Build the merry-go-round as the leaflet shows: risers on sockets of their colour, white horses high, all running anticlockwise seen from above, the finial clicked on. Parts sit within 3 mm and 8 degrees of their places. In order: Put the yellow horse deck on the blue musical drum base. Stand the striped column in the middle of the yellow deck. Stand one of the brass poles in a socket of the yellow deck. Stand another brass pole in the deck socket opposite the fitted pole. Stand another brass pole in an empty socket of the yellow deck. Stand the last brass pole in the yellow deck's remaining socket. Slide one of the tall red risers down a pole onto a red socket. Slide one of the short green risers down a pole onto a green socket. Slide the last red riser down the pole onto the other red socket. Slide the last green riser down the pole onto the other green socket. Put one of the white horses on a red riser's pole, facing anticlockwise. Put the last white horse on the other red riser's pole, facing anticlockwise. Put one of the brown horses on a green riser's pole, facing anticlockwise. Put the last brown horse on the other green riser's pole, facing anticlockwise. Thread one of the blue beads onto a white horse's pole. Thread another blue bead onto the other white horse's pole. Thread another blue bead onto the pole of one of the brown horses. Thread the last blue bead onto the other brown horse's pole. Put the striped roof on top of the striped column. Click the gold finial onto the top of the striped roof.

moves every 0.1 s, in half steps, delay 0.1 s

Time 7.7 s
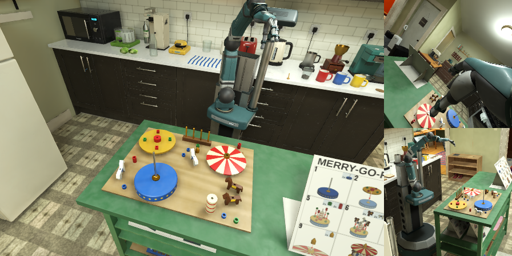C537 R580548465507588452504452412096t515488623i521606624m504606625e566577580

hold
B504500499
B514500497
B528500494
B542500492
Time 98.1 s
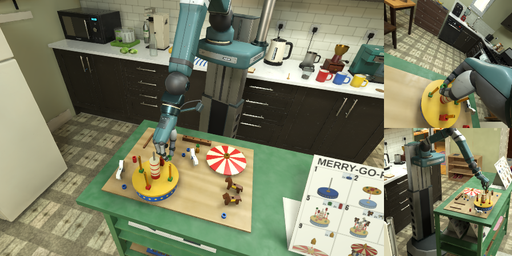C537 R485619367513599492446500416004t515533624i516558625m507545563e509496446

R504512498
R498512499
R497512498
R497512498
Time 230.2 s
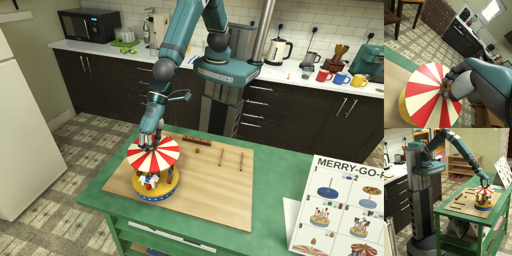C537 R472609369501600500457500410017t515530624i522561625m504562625e510502460

R500508500
hold
hold
R500500500
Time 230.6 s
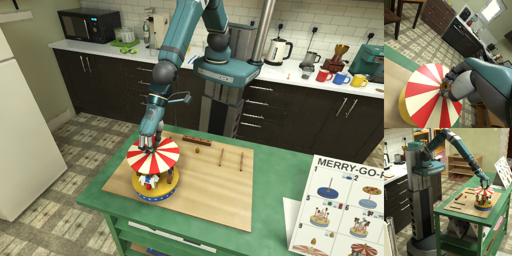C537 R472611369501600500457500410017t515530624i522561625m504562625e509503460

hold
R500504500
R500512500
R500520500
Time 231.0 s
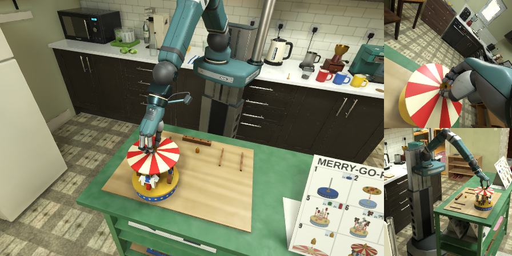C537 R472611369501600500457500410017t515530624i522561625m504562625e509503460

R500528500
R500528500t503519494i498485495m500493497
R500524500
R500516500
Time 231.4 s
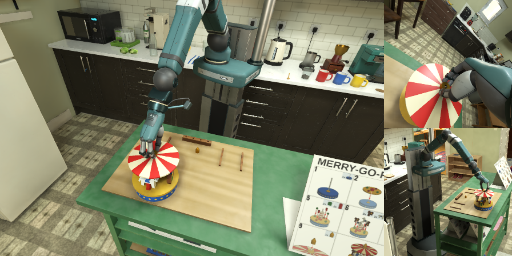C537 R472617369501600500457500410017t515530624i521561626m504562625e508505458

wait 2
Rt502515496i499489496m501496498
Rt500505499i500496499m500498500
Rt500499500i500501500m500501500
Rt500497500i500503500m500503500
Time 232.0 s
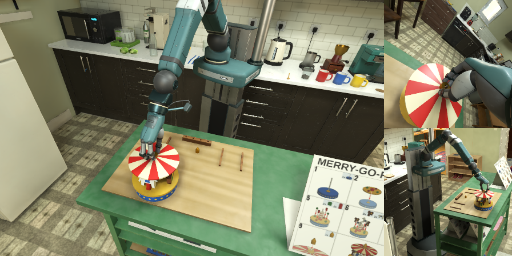C537 R473618369501600500457500410018t516529624i521561626m504562625e508506457

Rt500495500i500505500m500505500
Rt500491500i500512499m500510500
Rt500494500i500510499
Rt499497500i500506500
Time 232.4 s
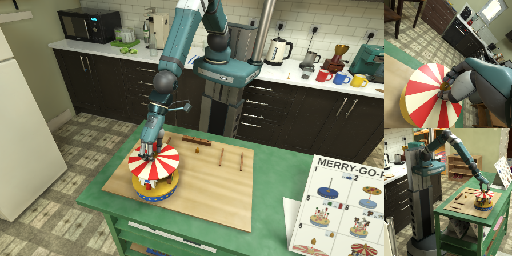C537 R473618369501600500457500410033t516522624i521570625m503569625e508506457

Rt499500500i500501500m501501500
Ri500499500
R500496500t500501500
R500480500
R499464502
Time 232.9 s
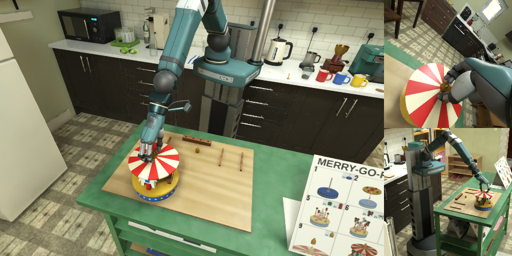C537 R473618369501600500457500410037t515521624i521573625m504572625e508506457

R499470502
hold
hold
hold
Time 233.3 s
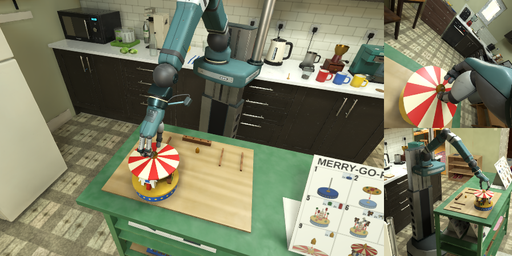C537 R472613369501600500457500410036t515521624i521572625m504572625e509504459

hold
Rt500496501i499505502m500496498
Rt500486502i498516502m500483487
Rt500475500i496526500m501476471
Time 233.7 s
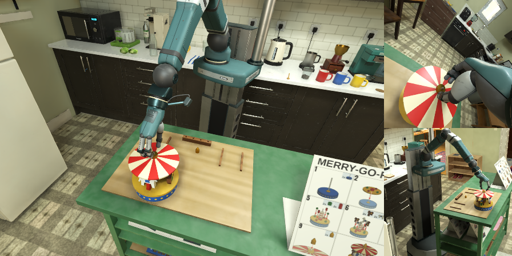C537 R472613369501600500457500410037t515521625i521574626m504571625e509504459

Rt500473498i495525497m502477456
Rt500479497i496517496m502488467
hold
Rm500499494
